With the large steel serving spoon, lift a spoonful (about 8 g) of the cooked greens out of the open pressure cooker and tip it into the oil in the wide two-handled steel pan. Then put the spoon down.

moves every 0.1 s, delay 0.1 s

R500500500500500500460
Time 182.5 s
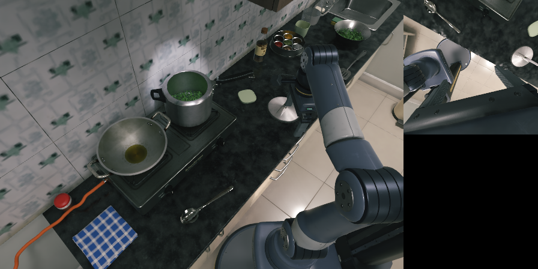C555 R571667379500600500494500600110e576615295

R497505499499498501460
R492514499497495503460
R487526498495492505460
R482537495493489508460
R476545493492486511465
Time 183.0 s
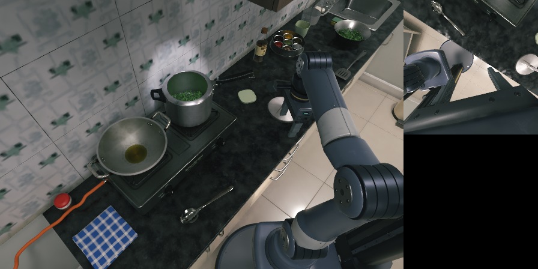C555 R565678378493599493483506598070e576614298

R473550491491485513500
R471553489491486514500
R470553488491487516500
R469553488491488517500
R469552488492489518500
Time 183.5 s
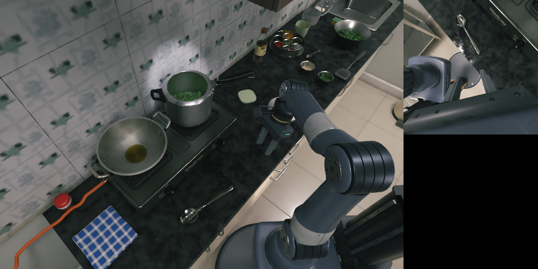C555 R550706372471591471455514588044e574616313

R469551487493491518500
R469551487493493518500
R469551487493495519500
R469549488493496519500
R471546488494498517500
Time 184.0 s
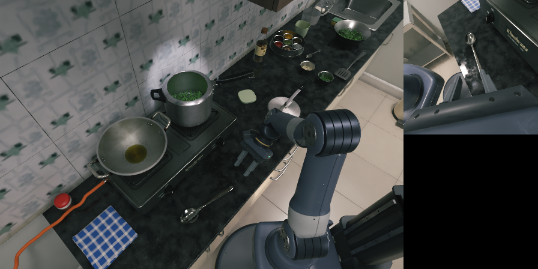C555 R533734365448572454440508580044e570625341

R474542489496499515500
R480534491497500512500
R486525494498501509500
R492515496
R496506498500500502500
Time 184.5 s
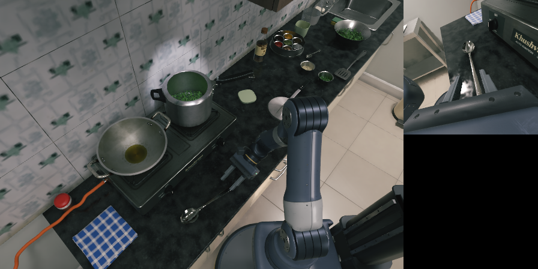C555 R523751360435558450439501579044e566638360

hold
hold
hold
hold
R495506496500500500484
R488512491
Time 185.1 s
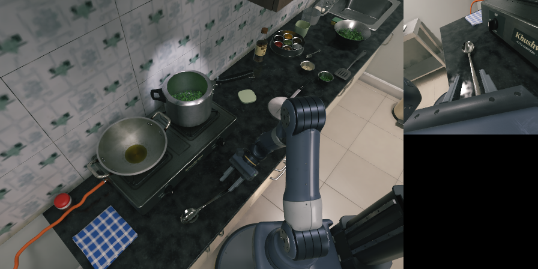C555 R522752360435557450439500579039e565639360

R481519487
R479523485
R482523486
R487520489501501500500
R493516494
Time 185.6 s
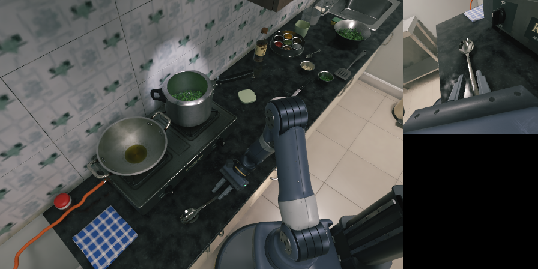C555 R513763353435557450439500579028e556646366

R497513498
R500509500
R500506500
R500503499
R500501499
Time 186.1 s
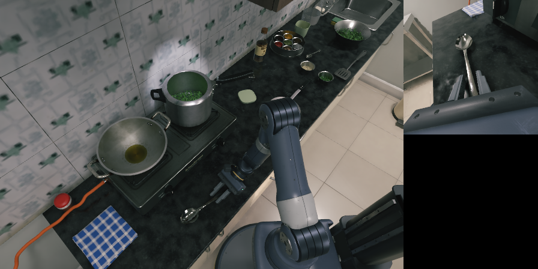C555 R513768353435558450439500579028e555650369

hold
hold
R500500499500500500497
hold
R500500500500500500497
hold
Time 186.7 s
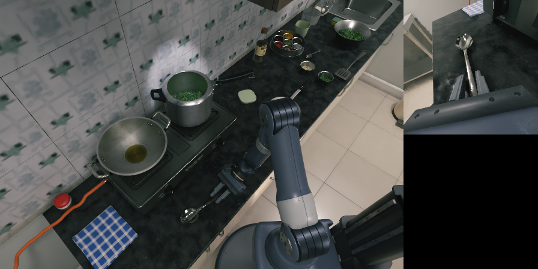C555 R513768352435557450439500579022e555650369

R500500500500500500497
hold
R499500499500500500497
hold
R500500500500500500497
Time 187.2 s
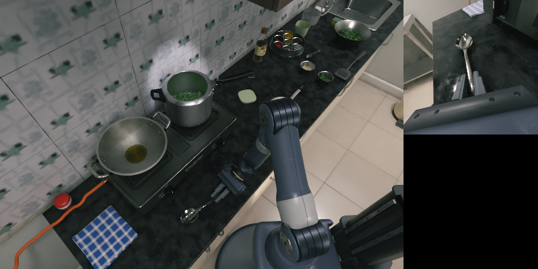C555 R513768353435557450439500579016e555650369

hold
R500500499501500500497
hold
R499493498500500500500
R496480496
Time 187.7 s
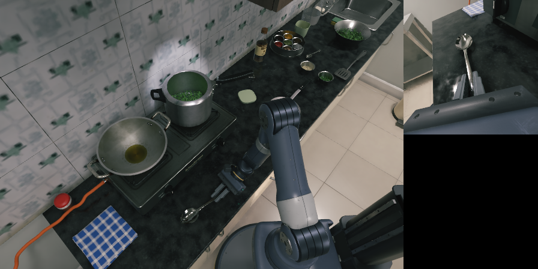C555 R512767352435557450439500579013e555649368

R494469494500501500500
R491464492
R491466491500501500500
R493473493
R495481495
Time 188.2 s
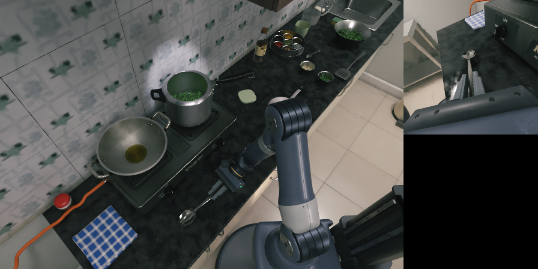C555 R508750349435558452440500580014e556635354

R498489498
R499494499
hold
hold
hold
R501492502499501499495
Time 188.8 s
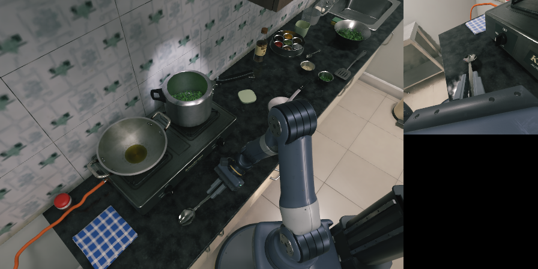C555 R508747348434558451440500580013e556633351

R502482505499502497500
R504471510500504494500
R505462515500507490500
R505454520501510487500
R504449524503513485500
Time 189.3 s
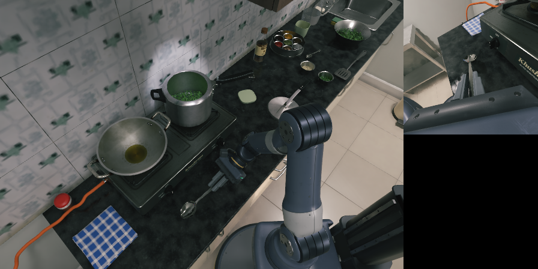C555 R509733354438565457448507585013e563622333

R502446528505515485492
R499446530506517486500
R496446531507519488500
R494445531508521491500
R492443532508522494500
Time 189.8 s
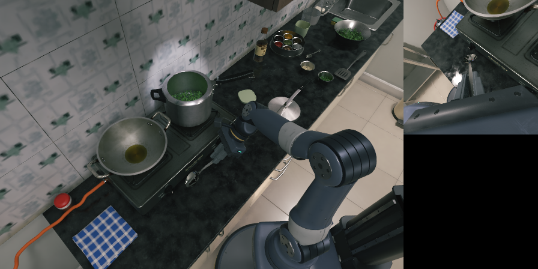C555 R509704370448584483479506598013e571615309

R490444531508523496500
R489445532507524498500
R489445534506525500500
R489447538505528502500
R489452540504530504500
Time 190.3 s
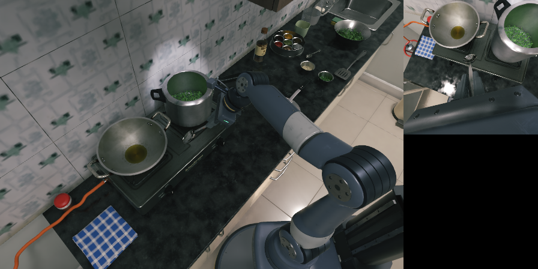C555 R504673388453587517524493597013e573615305

R490459545502531505500
R492468549500532506500
R495483549499531505500
R498492547498528505500
R500500538498522504500
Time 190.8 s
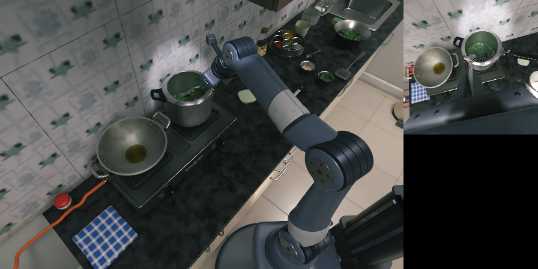C555 R499657413464583543573497568013e564617318

R502504527499516502500
R501503514500508501500
hold
R501499499
R501499498500500500500
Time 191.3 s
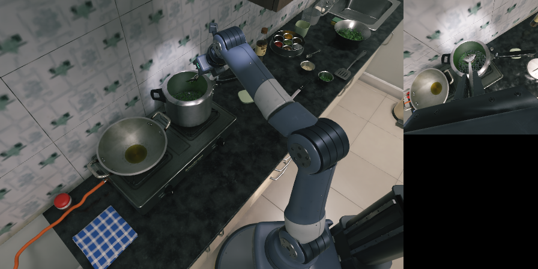C555 R499658423471583547585500553013e561619324

R500501499
R499507501499500500500
R498515502498500499500
R496528504497500497500
R495539505495500497500
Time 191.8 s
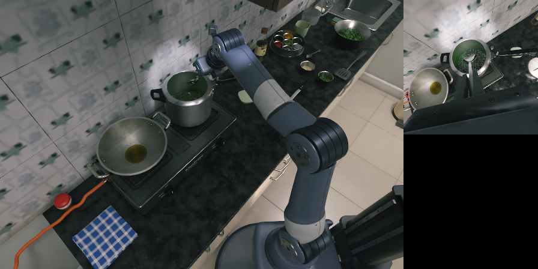C555 R499662424472584546585500552013e559620326

R494546506494499496500
R494545507494499496500
R493543508493500496500
R493536509493500496500
R493528511494500497500
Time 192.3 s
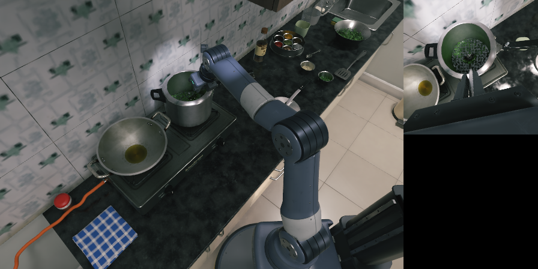C555 R495686428478591535585500553013e552626337

R492520512497500498500
R492516513501500500500
R492516512505500503500
R493516512509500506500
R494514512512500507500
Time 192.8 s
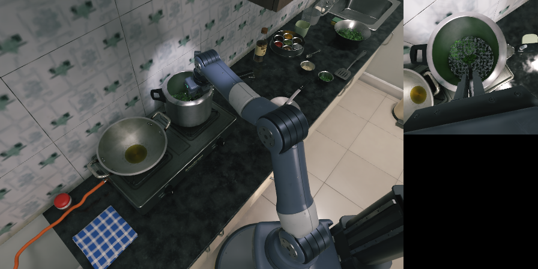C555 R491697435478591535585500553013e549630343

R493510512512500507500
R493508511511500507500
R494503508511500507500
R497498505512500507500
R501492499513500508500
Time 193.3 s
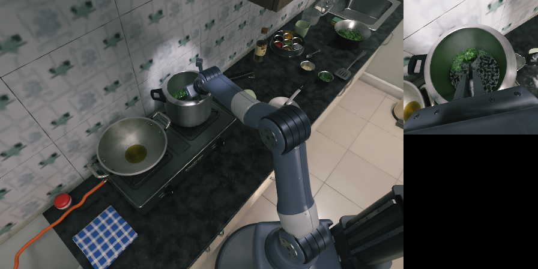C555 R487702440467578553585500553013e550629341

R504488493514500509500
R508485486516500510500
R511486482517500510500
R512488480516500510500
R511491480515500510500
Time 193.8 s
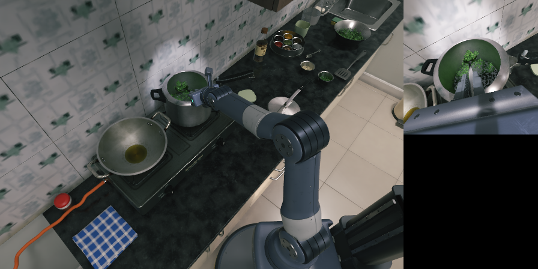C555 R491696434455554572585500553013e557621329

R511491481515500509500
R511489482514500507500
R509481485509500505500
R507475489505500504500
R505476493503500502500
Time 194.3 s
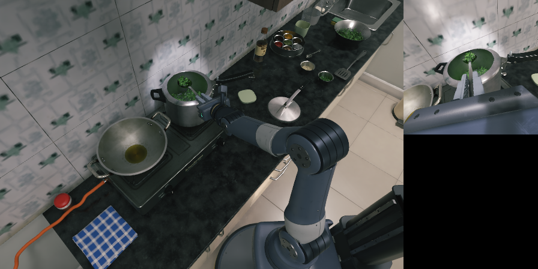C555 R497689425450530581585500553013e563618320

R503481495
R501489497
R500496499501500501500
hold
hold
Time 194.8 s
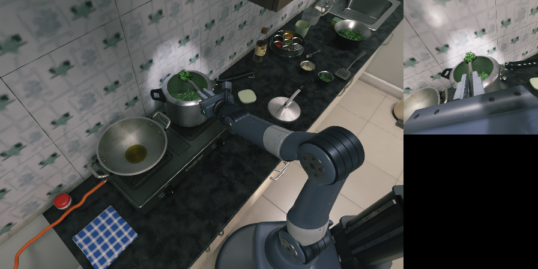C555 R498682423449528581585500553013e565617317

hold
hold
hold
R494499491500498500500
R487499482500496500500
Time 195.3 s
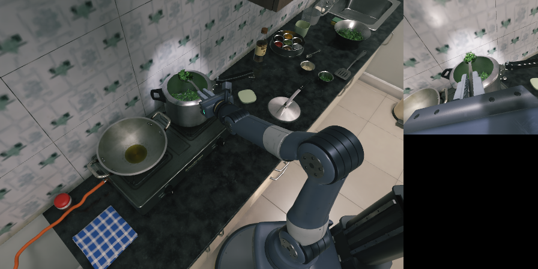C555 R498682423449528581585500553013e565617316

R483499475501494500500
R480500471501493500500
R478499468500492500500
R476500465500492500500
R474501464499491500500
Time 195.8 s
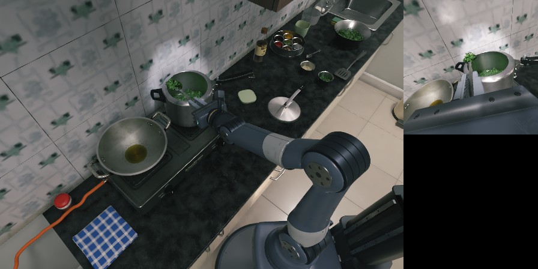C555 R487682408440528575578500563013e566616311

R473503463499490499500
R473505464498490498500
R473508465497491497500
R473512467497491496500
R474517468496491496500
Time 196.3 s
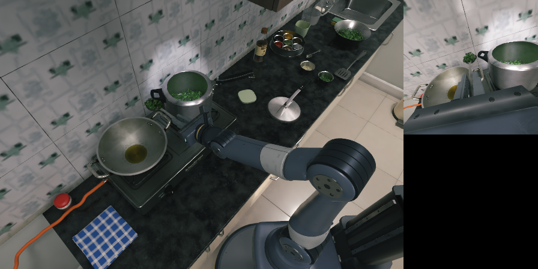C555 R473685389429533562566500575013e566615308

R475520471496492496500
R477522473497493496500
R479523476497493496500
R481523479497493496500
R484520482497495496500
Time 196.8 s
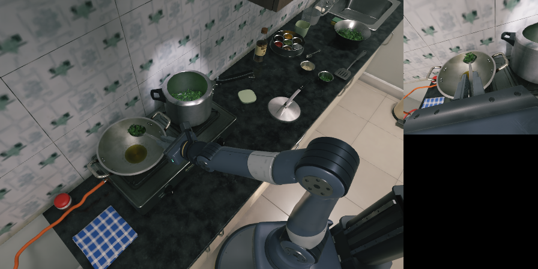C555 R461697374424543549555500584013e558617311

R486518484498496496500
R490514488499497498500
R493510492498498499500
R497505496495501502500
R499501498491505505500
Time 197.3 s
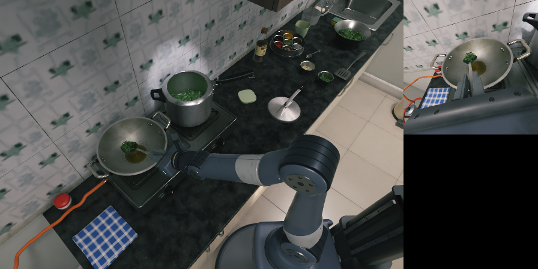C555 R455705368424549543550501587013e553618312

R501499499485510509500
R500499500479514513500
R500499500474517516500
R500499500471519517500
R501499500468521519500
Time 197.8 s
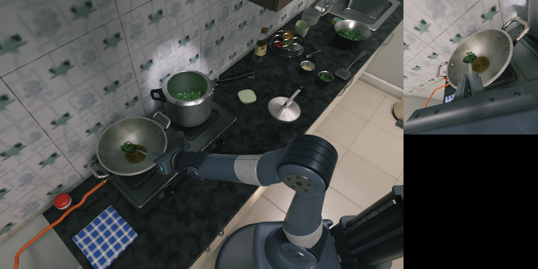C555 R455705367424549543564543564013e553618312

R501499500466522520500
R501499500466522521500
R500499500465522521500
R500500500465523521500
R500499500466522520500
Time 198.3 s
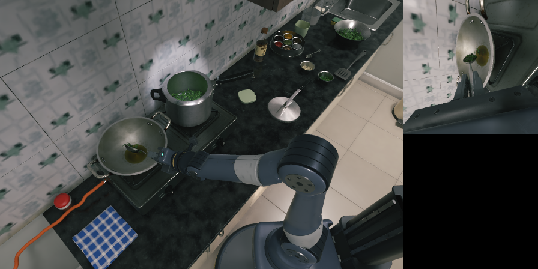C555 R455705367424549543552586495013e553618312

R501499500469520518500
R501499500473518516500
R500500500478514513500
R500500500485510509500
R501499501492506505500
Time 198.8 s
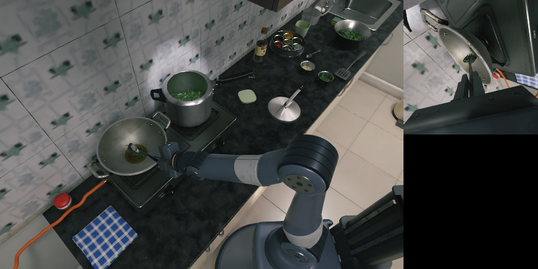C555 R455705367424549543516578440013e553618312

R501499500
R501499500500500501500
hold
hold
hold
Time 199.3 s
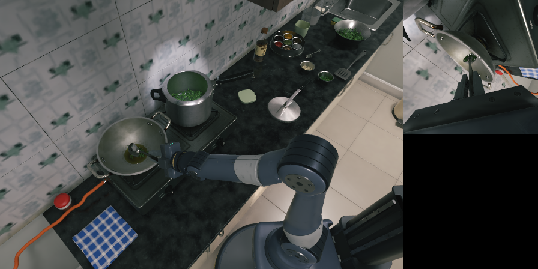C555 R455705368424548543512576436013e553618312

hold
hold
hold
hold
hold
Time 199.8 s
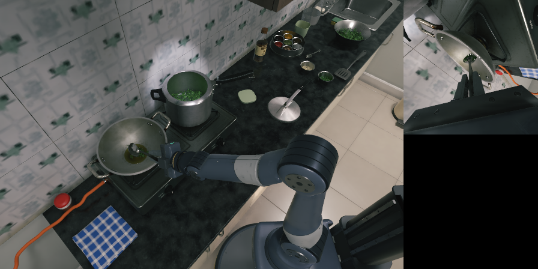C555 R455705368424548543512576436013e553618312

hold
hold
hold
hold
hold
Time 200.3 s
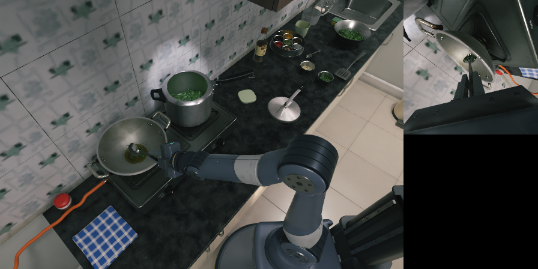C555 R455705368424548543512576436013e553618312

hold
hold
hold
hold
hold
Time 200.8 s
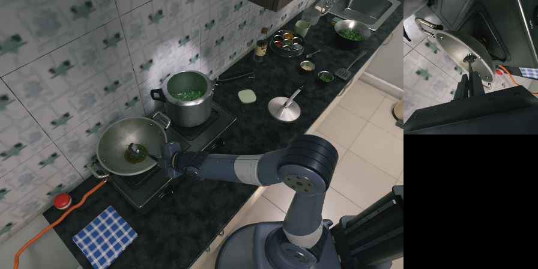C555 R455705368424548543512576436013e553618312

hold
hold
hold
hold
hold
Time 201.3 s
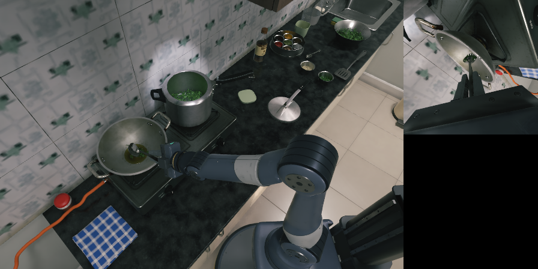C555 R455705368424548543512576436013e553618312

hold
hold
hold
hold
hold
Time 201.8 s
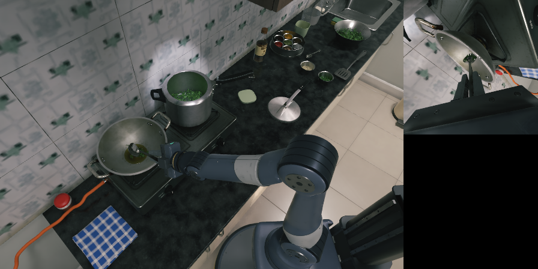C555 R455705368424548543512576436013e553618312

hold
hold
hold
hold
hold
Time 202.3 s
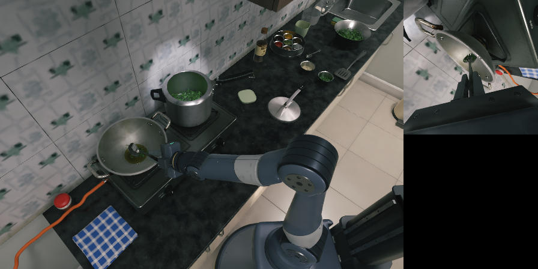C555 R455705368424548543512576436013e553618312

hold
hold
hold
hold
hold
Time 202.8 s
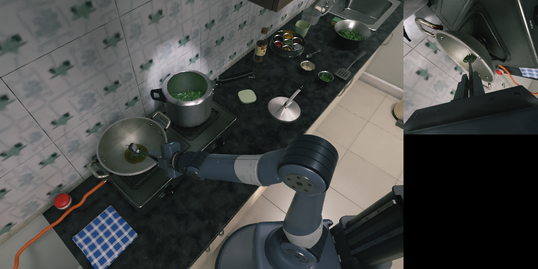C555 R455705368424548543512576436013e553618312

hold
hold
hold
hold
hold
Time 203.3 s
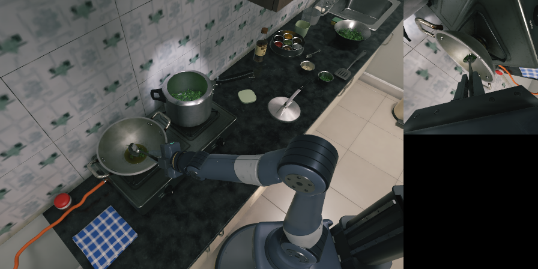C555 R455705368424548543512576436013e553618312

hold
hold
hold
hold
hold
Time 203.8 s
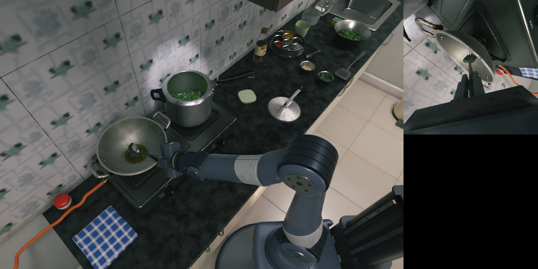C555 R455705368424548543512576436013e553618312

hold
hold
hold
hold
hold
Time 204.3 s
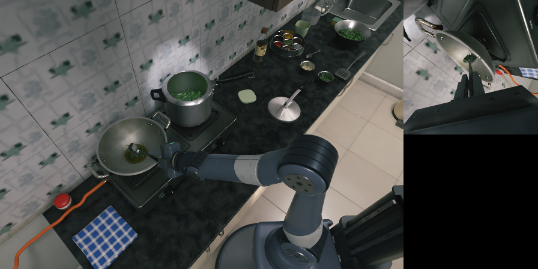C555 R455705368424548543512576436013e553618312

hold
hold
hold
hold
hold
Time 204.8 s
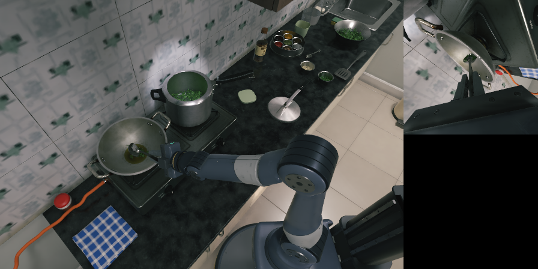C555 R455705368424548543512576436013e553618312

hold
hold
hold
hold
hold
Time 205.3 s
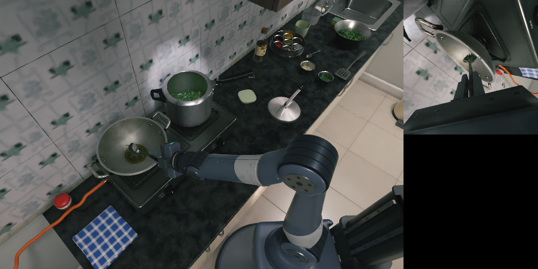C555 R455705368424548543512576436013e553618312

hold
hold
hold
hold
hold
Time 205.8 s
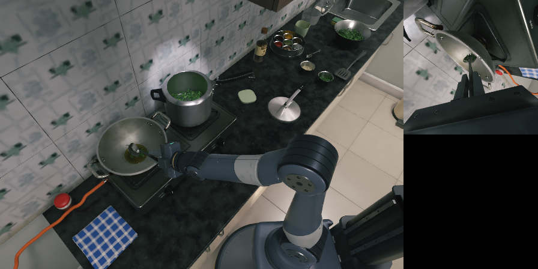C555 R455705368424548543512576436013e553618312

hold
hold
hold
hold
hold
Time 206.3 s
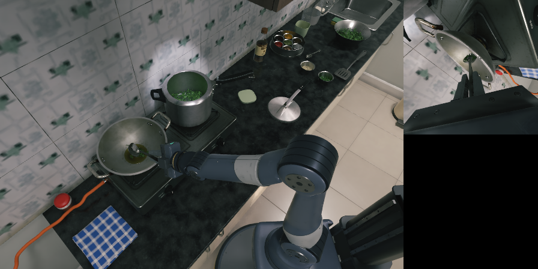C555 R455705368424548543512576436013e553618312

hold
hold
hold
hold
hold
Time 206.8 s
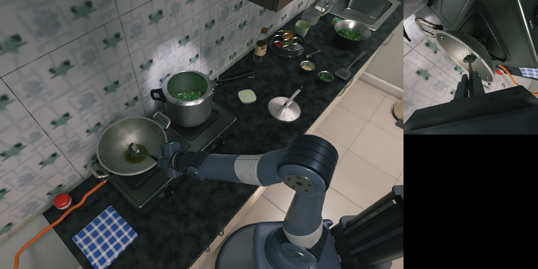C555 R455705368424548543512576436013e553618312

hold
hold
hold
hold
hold
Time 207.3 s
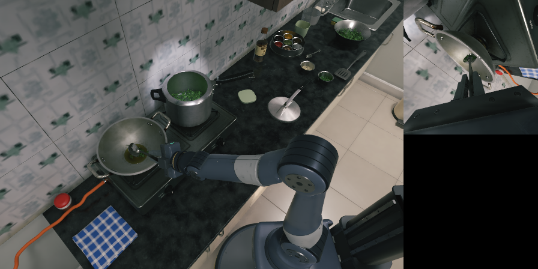C555 R455705368424548543512576436013e553618312

hold
hold
hold
hold
hold
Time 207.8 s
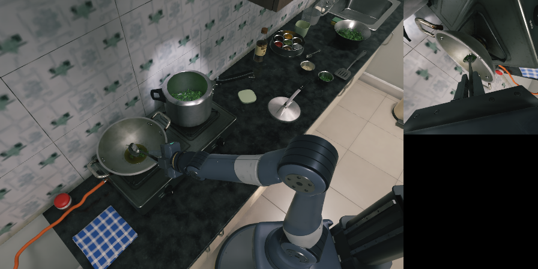C555 R455705368424548543512576436013e553618312

hold
hold
hold
hold
hold
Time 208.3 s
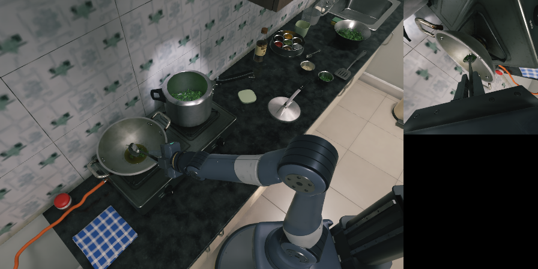C555 R455705368424548543512576436013e553618312

hold
hold
hold
hold
hold
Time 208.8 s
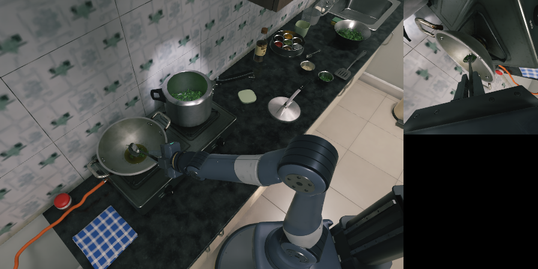C555 R455705368424548543512576436013e553618312

hold
hold
hold
hold
hold
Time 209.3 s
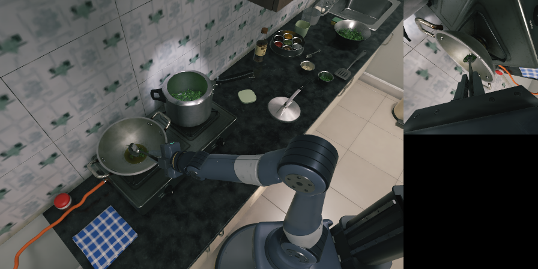C555 R455705368424548543512576436013e553618312

hold
hold
hold
hold
hold
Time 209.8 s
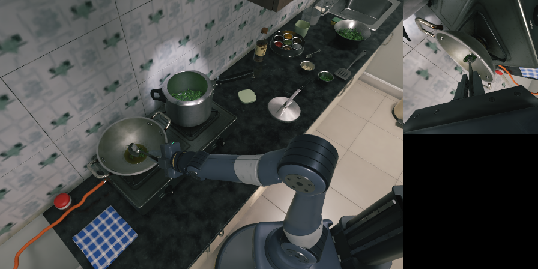C555 R455705368424548543512576436013e553618312

hold
hold
hold
hold
hold
